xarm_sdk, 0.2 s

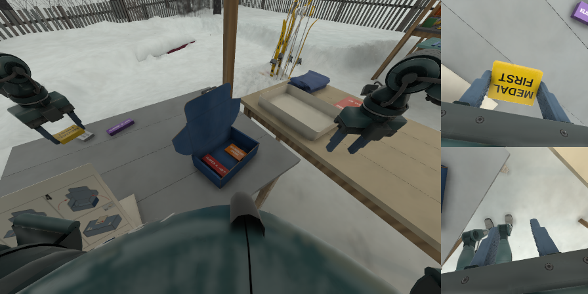R 421 -298 244, 1 0 -100, 1 -100 0, 50. L 397 560 222, 2 10 -99, 93 -36 -2, 70. Base. Head 7 49. Camera 106 10 561, 65 8 -75, 13 -99 0
right.set_servo_cartesian([421.2, -298.1, 243.9, 180.0, -0.4, 0.4])
right.set_gripper_position(384)
left.set_servo_cartesian([396.8, 559.9, 222.2, -178.9, -5.6, 68.6])
left.set_gripper_position(538)
base.move(0.0, 0.0, 0.0)
head.move(7.3, 48.9)

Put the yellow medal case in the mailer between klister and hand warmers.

right.set_servo_cartesian([421.3, -298.1, 243.8, 180.0, -0.4, 0.4])
left.set_servo_cartesian([401.2, 499.4, 245.7, -179.1, -4.5, 58.7])
left.set_gripper_position(515)
head.move(7.4, 48.9)
